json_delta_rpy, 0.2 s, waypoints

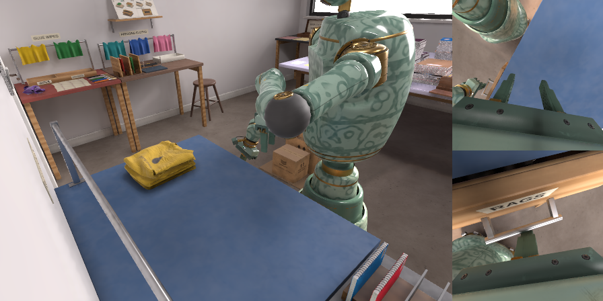R 416 -122 652, 36 6 -93, 63 -76 20, 0. L 302 177 934, 0 0 -100, 45 89 0, 50. Base. Camera 351 984 1376, 10 -86 -50, -99 -9 -4

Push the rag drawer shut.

{"right": {"position": {"x": 1.9, "y": 1.4, "z": 0.7}, "rotation": {"roll": 0.1, "pitch": -0.2, "yaw": 0.0}}, "left": {"position": {"x": -0.2, "y": 0.1, "z": 0.1}}}
